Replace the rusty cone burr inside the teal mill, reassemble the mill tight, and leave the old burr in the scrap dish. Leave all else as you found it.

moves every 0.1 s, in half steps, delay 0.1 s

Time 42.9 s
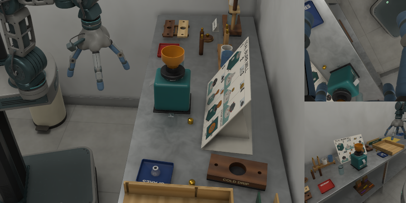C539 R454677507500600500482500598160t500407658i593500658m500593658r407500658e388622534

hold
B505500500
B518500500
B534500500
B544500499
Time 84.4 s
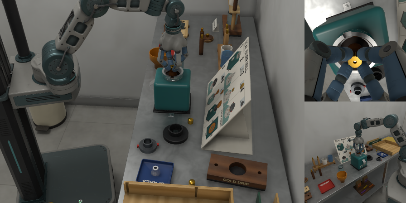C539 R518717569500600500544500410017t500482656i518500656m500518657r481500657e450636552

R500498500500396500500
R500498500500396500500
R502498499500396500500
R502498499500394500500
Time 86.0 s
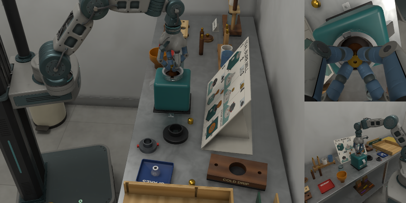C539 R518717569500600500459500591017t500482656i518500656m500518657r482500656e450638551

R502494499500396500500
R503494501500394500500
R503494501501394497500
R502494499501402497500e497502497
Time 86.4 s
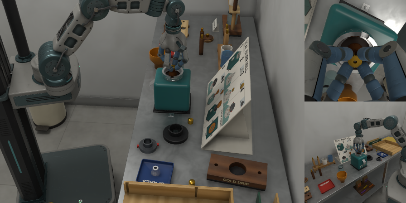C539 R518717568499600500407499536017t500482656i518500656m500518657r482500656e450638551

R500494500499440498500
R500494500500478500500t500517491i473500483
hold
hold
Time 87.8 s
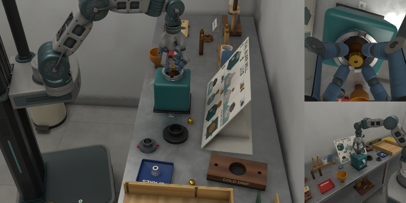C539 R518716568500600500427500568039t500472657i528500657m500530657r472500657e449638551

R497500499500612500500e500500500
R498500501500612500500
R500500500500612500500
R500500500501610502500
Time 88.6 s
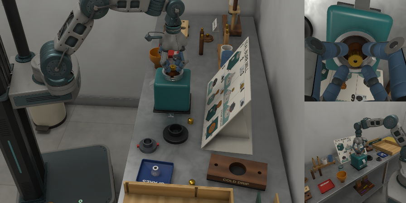C539 R518716569500600500574500567038t500471657i529500658m500529657r471500657e450637551

R500500500500610500500e497500499
R500500500500612500500
R499500498500612500500
R500500500500610500500
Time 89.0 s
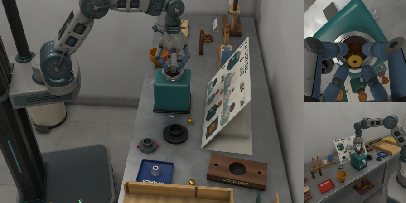C539 R518716569500600500600500491038t500471657i529500658m500529657r471500657e450637551

R500500500500610500500
R500500500500612500500e499502498
R500500500500612500500
R500500500500610500500
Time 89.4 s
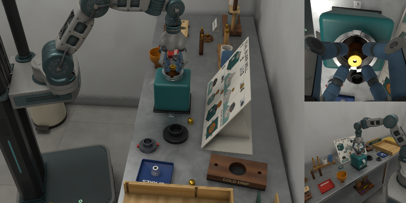C539 R518716569500600500561500421038t500471657i529500658m500529657r471500657e450636551

R501500502499610498500
R500500500499612498500
R499498498500612500500e499500498
R500500500500610500500
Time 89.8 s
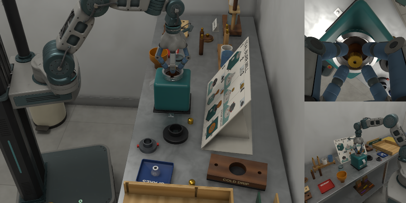C539 R518717569500600500483500401038t500471657i529500658m500529657r471500657e450635552

R500500500500610500500
R501500502500604500500
R500500500500566500500
hold
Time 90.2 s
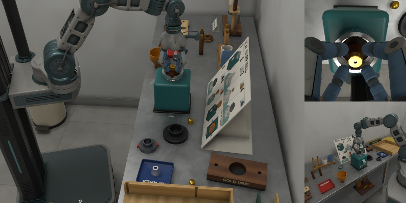C539 R518717569500600500417500444038t500471657i529500658m500529657r471500657e450635552

hold
R500500500500500500500
hold
hold
Rt500505500i493500500m500494500r505500500
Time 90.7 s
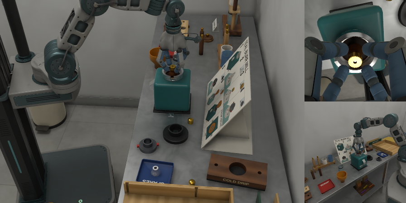C539 R518717568500600500412500453038t500471657i529500658m500529657r471500657e450635552

Rt500511500i487500500m500488500r511500500
R498500501500498500500t500512500m500488500r511500500
Rt500505500i494500499m500495500r504500500
Rt500503498i494500497m500495497r504500498
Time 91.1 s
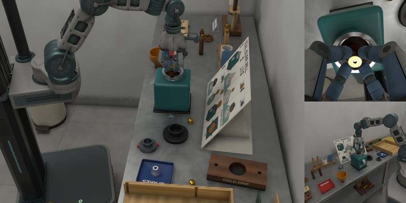C539 R518716568500600500412500452021t500480658i520500659m500521658r479500658e450634552

R498500501500492500500t500510494i483500491m500483491r515500492
R499500503500454500500t500517491i474500485m500474485r525500486e498510496
R499498503500412500500t500513493i478500488m500479489r520500489
R498498501500392500500t500514492i476500486m500477486r522500487
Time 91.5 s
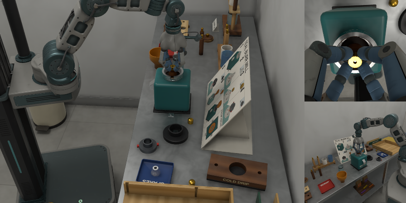C539 R518717568500600500425500434019t500481657i518500657m500519657r480500657e450635552

R498498501500388500500t500516491i474500484m500474484r525500485
R498498501500388500500t500518490i471500481m500472482r527500483
R498496501500388500500i471500482
R500496500500388500500r527500484
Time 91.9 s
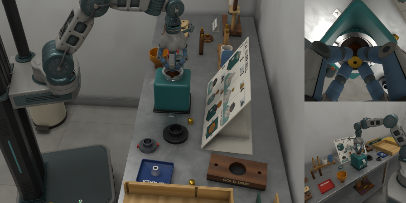C539 R518717569500600499498499400018t500482656i518500657m500519657r481500656e450636552

R500496500501388502500e498506496
R499496498501388502500
R499496498500390500500
R499496498500390500500
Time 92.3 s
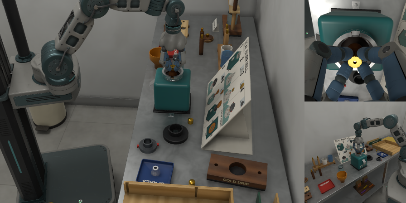C539 R518717569500600500572500431018t500482656i518500657m500519657r481500656e450636552

R499496498500390500500e497504497
R500496500500390500500
R500496500500388500500
R502498499500388500500
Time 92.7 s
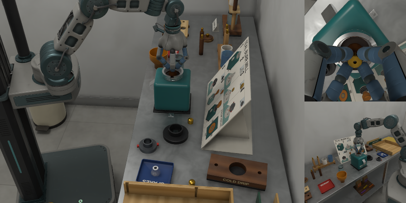C539 R518717569500600500600500506018t500482656i518500657m500519657r481500656e449637551

R502496499500390500500e499504498
R502496499500390500500
R502496499500388500500
R502496499500388500500
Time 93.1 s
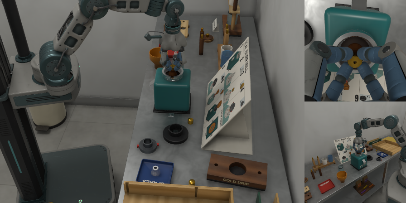C539 R518717569500600500564500577018t500482656i518500657m500519657r481500656e449637551

R502496499500390500500e499506498
R502494499499390498500
R502494499499388498500
R503494501500388500500
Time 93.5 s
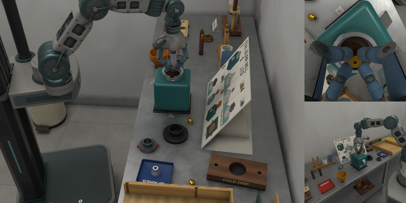C539 R518717568500600500486500599018t500482656i518500657m500519657r481500656e449638551

R503494501500390500500
R503494501501390497500e499508498
R501492502501388497500
R501492502499388498500
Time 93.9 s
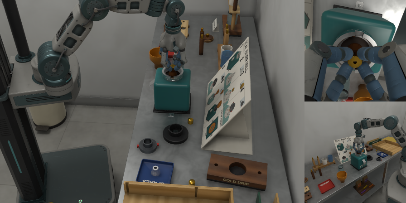C539 R518716568500600500418500558018t500482656i518500657m500519657r481500657e449638551

R501494502500396500500
R501492502500434500500
hold
hold
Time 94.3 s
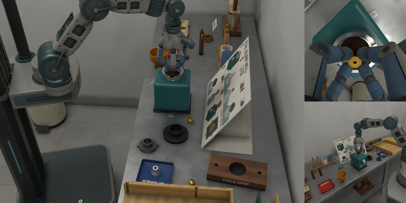C539 R518716568499600500400499501018t500482656i518500657m500519657r480500657e450639551

hold
R501496502t500509496i485500492m500485493r515500493
Rt500501500i501500500m500501500r501500500
R499498503t500498500i502500500m500502500r498500500
R499498503500508500500t500496500i504500500m500504500r496500500
R498500501500546500500t500491499i509500499m500507499r492500499
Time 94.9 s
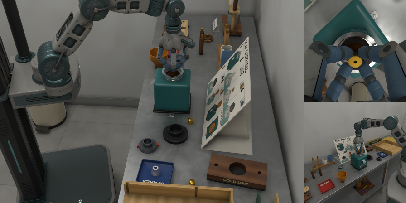C539 R518716568500600500400500501022t500481657i520500658m500521658r479500657e449639551

R500500500500588500500t500491500i509500499m500507500r493500500
R499502498500608500500t500494501i507500500e499504498
R499502498500612500500t500498501i502500500r498500501
R499500498500612500500
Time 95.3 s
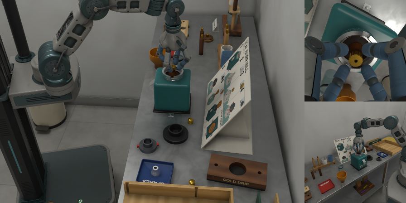C539 R518716569500600500415500552038t500471657i529500657m500528657r472500657e449638551

R501498502500610500500
R501500502500610500500
R500500500500612500500e500502500
R499500498500612500500
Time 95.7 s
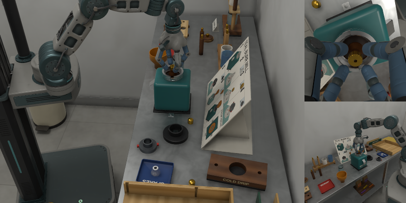C539 R518716569500600500480500598039t500471657i529500657m500529657r471500658e449637551

R499500498500610500500
R501500502500610500500
R500500500500610500500
R500500500502610499500e501502497
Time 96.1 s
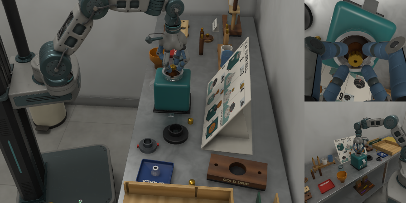C539 R518716569500600499559500581039t500471657i529500657m500529657r471500658e449637551

R500500500502612499500
R498500501501612502500
R500500500501610502500
R500500500500610500500
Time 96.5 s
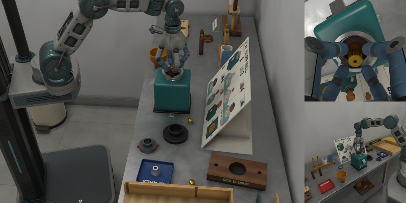C539 R518716569500600500599500511039t500471657i529500657m500529657r471500658e450637551

R499500498500612500500e497502497
R500498500500612500500
R500500500500610500500
R500500500500610500500
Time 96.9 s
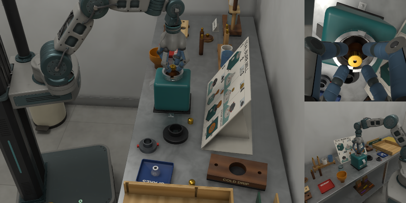C539 R518716568500600500576500435039t500471657i529500657m500529657r471500658e450637551

R500500500500610500500
R500498500500610500500e497498499
R500500500500612500500
R500500500500612500500
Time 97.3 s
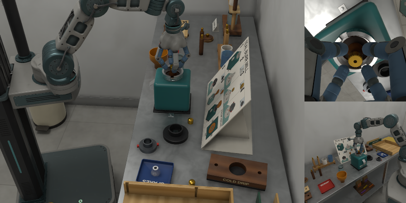C539 R518716569500600500504500400039t500471657i529500657m500529657r471500658e450636551

R500500500500610500500
R500500500500610500500e499502498
R500500500500604500500
R500500500500566500500
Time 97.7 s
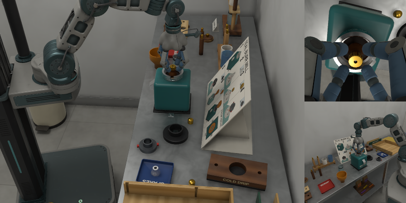C539 R518716569500600500429500429039t500471657i529500657m500529657r471500658e450635551

R501500502
hold
hold
Rt500505500i495500500m500494500r506500500
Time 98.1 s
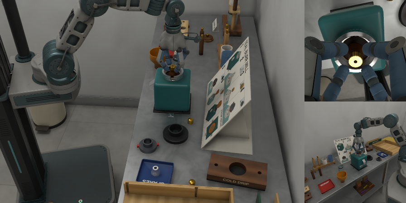C539 R518716569500600500412500453039t500471657i529500657m500529657r471500658e450635552

R500500500t500511500i489500500m500488500r512500500
Rt500511500i489500500m500488500r512500500
Rt500502499i497500499m500496498r504500498
Rt500506496i489500494m500488493r512500493
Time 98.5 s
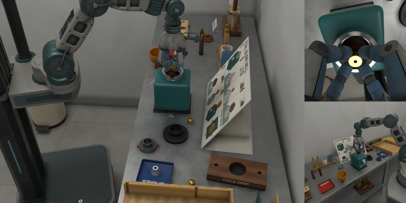C539 R518716569500600500412500452020t500480658i520500657m500520658r480500658e450635552

R500500500500490500500t500513492i479500488m500478487r522500487
R500498500500452500500t500518491i473500484m500472483r528500483
R500498500499414498500t500516492
R500496500499394498500t500514493i478500487m500476486r524500486
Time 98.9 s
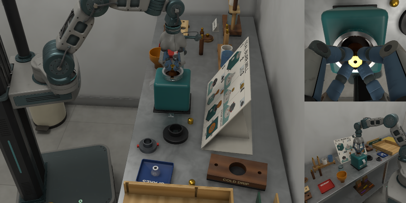C539 R518716569500600500426500433017t500482655i518500656m500518656r482500656e450635552

R500496500500390500500t500515492i475500485m500474484r526500484
R500498500500388500500e501508497
R500496500500388500500
R500496500500388500500
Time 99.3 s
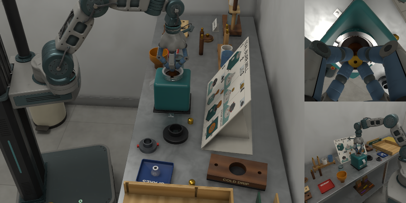C539 R518716569500600500498500400017t500482655i518500656m500518656r482500656e450636551

R500498500500390500500
R500496500500390500500
R500496500500388500500e499506498
R500498500500388500500
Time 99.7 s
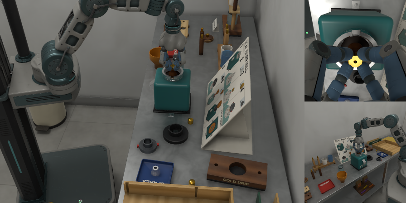C539 R518716569500600500572500431017t500482655i518500656m500518656r482500656e450636551

R500496500500390500500
R500496500500390500500
R500496500500388500500
R500496500500388500500e499506498
